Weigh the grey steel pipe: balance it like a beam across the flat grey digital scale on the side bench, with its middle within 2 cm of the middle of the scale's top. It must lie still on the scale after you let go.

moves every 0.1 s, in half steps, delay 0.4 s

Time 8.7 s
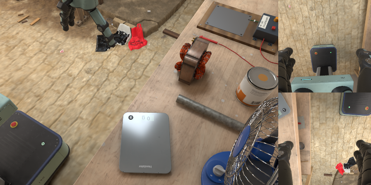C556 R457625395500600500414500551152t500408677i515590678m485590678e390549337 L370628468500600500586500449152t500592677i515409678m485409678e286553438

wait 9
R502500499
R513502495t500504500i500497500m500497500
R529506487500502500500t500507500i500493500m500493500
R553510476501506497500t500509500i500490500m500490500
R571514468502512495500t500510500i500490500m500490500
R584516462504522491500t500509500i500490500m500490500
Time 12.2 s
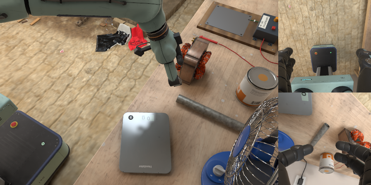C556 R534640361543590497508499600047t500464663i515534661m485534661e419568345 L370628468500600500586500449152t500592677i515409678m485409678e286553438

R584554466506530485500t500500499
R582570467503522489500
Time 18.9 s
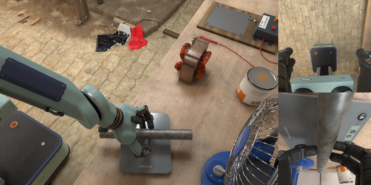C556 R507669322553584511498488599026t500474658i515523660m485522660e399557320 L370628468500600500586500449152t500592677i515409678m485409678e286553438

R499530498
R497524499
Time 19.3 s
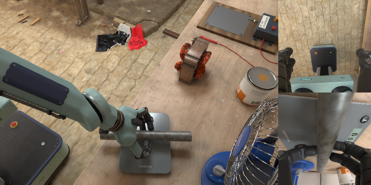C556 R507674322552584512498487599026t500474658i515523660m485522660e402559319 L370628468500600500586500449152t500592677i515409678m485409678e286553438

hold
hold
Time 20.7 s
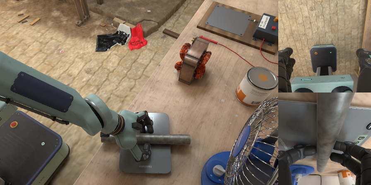C556 R507678322552584512498487599030t500471659i515525659m485523660e404560318 L370628468500600500586500449152t500592677i515409678m485409678e286553438

Rt500497500i500511501
R500494500t500500501
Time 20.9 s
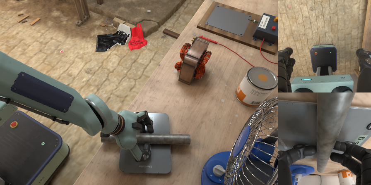C556 R507678322552584512498487599033t500470659i515526659m485525660e404561318 L370628468500600500586500449152t500592677i515409678m485409678e286553438

R500482500i500504501
R500464500t500497506i500503506m500504505
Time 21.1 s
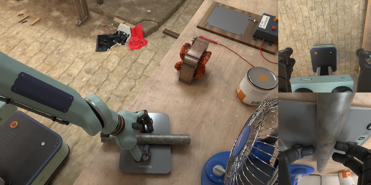C556 R507678322552584512498487599045t500464658i515532659m485532660e404561318 L370628468500600500586500449152t500592677i515409678m485409678e286553438

R498446501t500493511i500504511m500506510
R494428501t500490514i500501512m500510515
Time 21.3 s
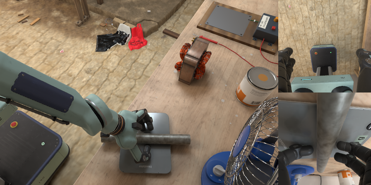C556 R506678322552585512498487599050t500464659i515538660m485534660e404560318 L370628468500600500586500449152t500592677i515409678m485409678e286553438

R485412501t500490511i500502510m500505510
R474410503t500490506i500505506m500510507
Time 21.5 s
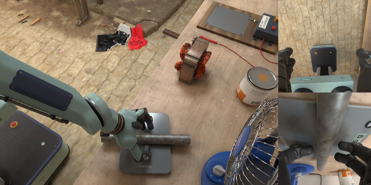C556 R506675322552584512498487599052t500463661i515540662m485535662e402559319 L370628468500600500586500449152t500592677i515409678m485409678e286553438

R466420505t500493502i500509504m500508503
R466442505
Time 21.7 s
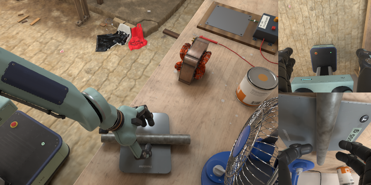C556 R506667322552584512498487599063t500456670i515543671m485542671e398556321 L370628468500600500586500449152t500592677i515409678m485409678e286553438

R475462504
R486480503i500502501
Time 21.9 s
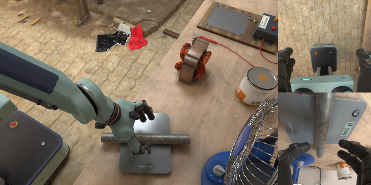C556 R504658322553584512498488599073t500450676i515545676m485546676e392552323 L370628468500600500586500449152t500592677i515409678m485409678e286553438

R494492501
hold
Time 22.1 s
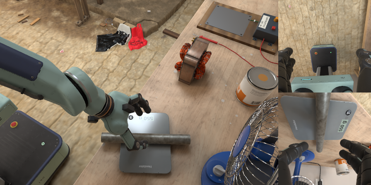C556 R500651323553584512498488599082t500446677i515551677m485552678e386549325 L370628468500600500586500449152t500592677i515409678m485409678e286553438

hold
hold
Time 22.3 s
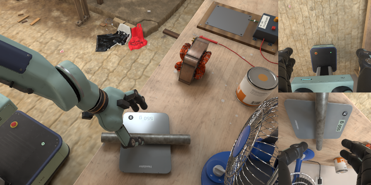C556 R498649323553584512498487599084t500446676i515552678m485552678e384548326 L370628468500600500586500449152t500592677i515409678m485409678e286553438

hold
hold
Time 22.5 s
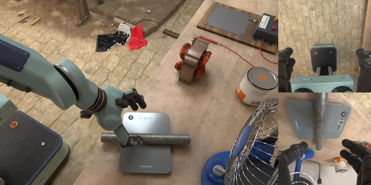C556 R498648323552584512498487599084t500446676i515553678m485552678e384548326 L370628468500600500586500449152t500592677i515409678m485409678e286553438

hold
hold
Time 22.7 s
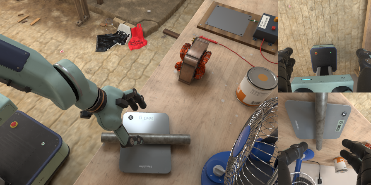C556 R498648323552584512498487599084t500446676i515553678m485552678e384548326 L370628468500600500586500449152t500592677i515409678m485409678e286553438

hold
hold
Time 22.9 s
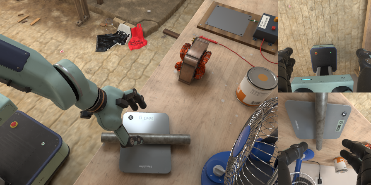C556 R498648323552584512498487599084t500446676i515553678m485552678e384548326 L370628468500600500586500449152t500592677i515409678m485409678e286553438

hold
hold
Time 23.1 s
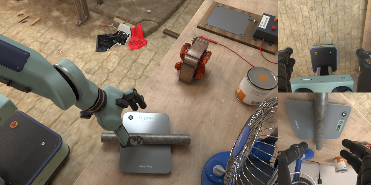C556 R498648323552584512498487599084t500446676i515553678m485552678e384548326 L370628468500600500586500449152t500592677i515409678m485409678e286553438

done
